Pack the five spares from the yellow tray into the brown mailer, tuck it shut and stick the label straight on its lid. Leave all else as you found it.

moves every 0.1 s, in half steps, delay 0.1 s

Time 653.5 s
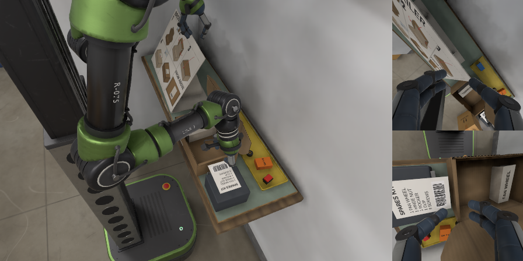C551 R529685375499596528464473589036t500473645i512527646m488527646e454614325 L502632476513599505591490459039t500528645i512472646m488472646e419616431

R615506380479494509500i500501501m500500501
R632522420467482508500
R642536465457472507500
R638550521452460503500
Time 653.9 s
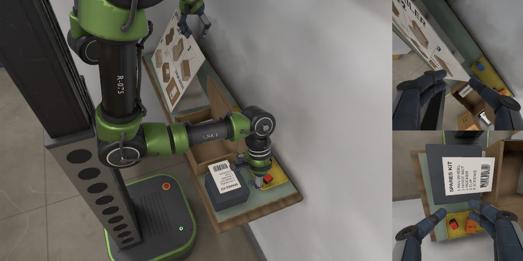C551 R548686357492598516460482590038t500472646i512527647m488527647e460617339 L502632477513599505591490459039t500528645i512472646m488472646e419616431

R624556563452452501500
R589550580460454499500
R558536572469462497500
R527520547
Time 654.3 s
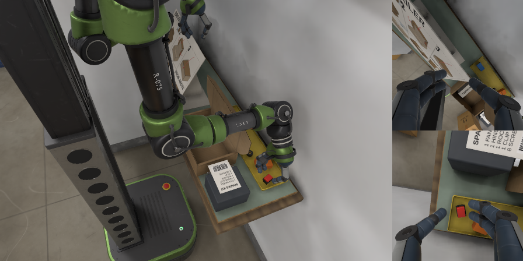C551 R567696365490599488439504579038t500472646i512527647m488527647e485619347 L502632477513599505591490459039t500528645i512472646m488472646e419616431

R510508523
hold
hold
hold
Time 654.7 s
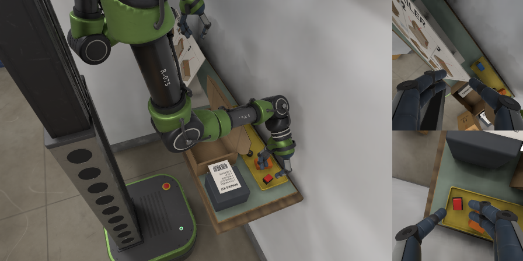C551 R570697369493598482434509574038t500472646i512527647m488527647e490618351 L502632477513599505591490459039t500528645i512472646m488472646e419616431

hold
R500510496500504500500
R498520493500508500500
R497534490500510500500
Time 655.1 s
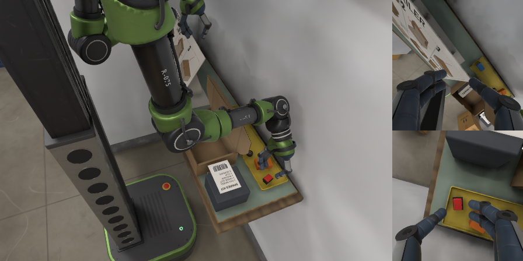C551 R570698369493598482434509575038t500472646i512527647m488527647e490618351 L502632477513599505591490459039t500528645i512472646m488472646e419616431

R499542491500512500500
R498546493
R498544495
R498536499
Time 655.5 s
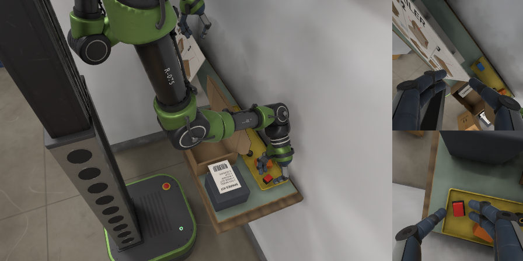C551 R570705367491598483439508579038t500472646i512527647m488527647e494618353 L502632477513599505591490459039t500528645i512472646m488472646e419616431

R498528499
hold
R498506499
hold
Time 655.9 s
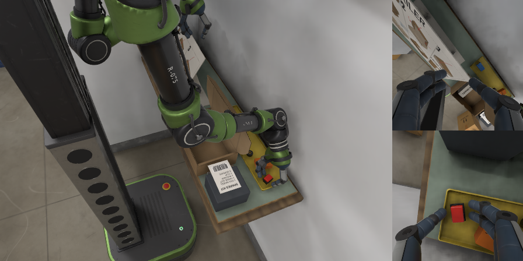C551 R570710367491598483439508579038t500472646i512527647m488527647e496617354 L502632477513599505591490459039t500528645i512472646m488472646e419616431

Rt500504500i500495500m500495500
Rt500512500i500487500m500487500
Rt500504500i500487500
Rt500502499i500499499m500499499
Rt500501498i500503498m500503498
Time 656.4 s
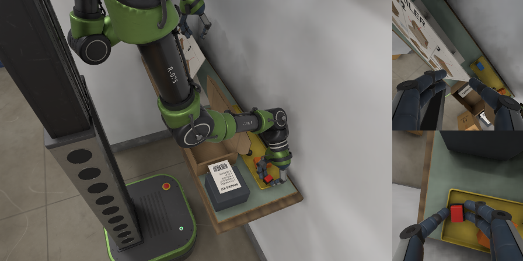C551 R570710367491598483439509579023t500477646i512518647m488518647e496617354 L502632477513599505591490459039t500528645i512472646m488472646e419616431

Rt500509498i500497498m500496498
Rt500510498i500493499m500493499
R498488499t500507499i500494500m500494500
R498474499t500506499i500494499m500494499
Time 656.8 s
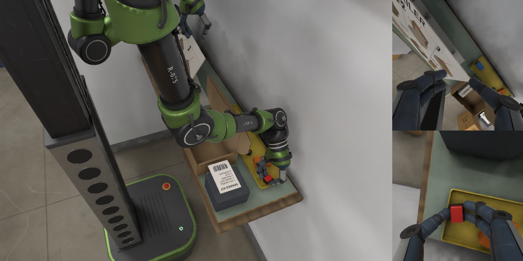C551 R570710367491598483439509579021t500480645i512518646m488518646e496617354 L502632477513599505591490459039t500528645i512472646m488472646e419616431

R498454499t500507498i500494498m500493498
R498440499t500509498i500493498
R498440499t500509497m500492497
R498450499t500510497i500492497
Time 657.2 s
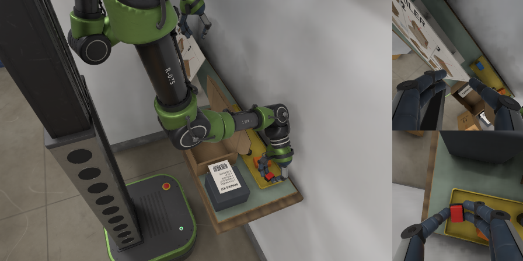C551 R570704367491598483439509579021t500480645i512518647m488518647e493618352 L502632477513599505591490459039t500528645i512472646m488472646e419616431

R498470499t500511496i500491497m500491497
hold
hold
hold
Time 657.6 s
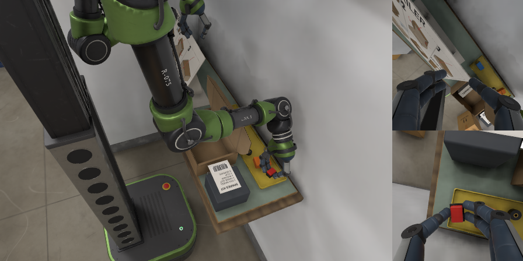C551 R570698367491598483439508579020t500480645i512518647m488517647e491618351 L502632477513599505591490459039t500528645i512472646m488472646e419616431

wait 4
R498498499
hold
hold
R485488483505494498500
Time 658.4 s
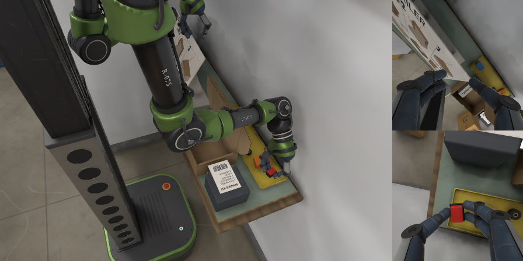C551 R570697367491598483439508579020t500480645i512518647m488517647e491618351 L502632477513599505591490459039t500528645i512472646m488472646e419616431

R471478465511486494500
R443460443518474488500
R417444433522464483500m500490497
R390438453519456478500
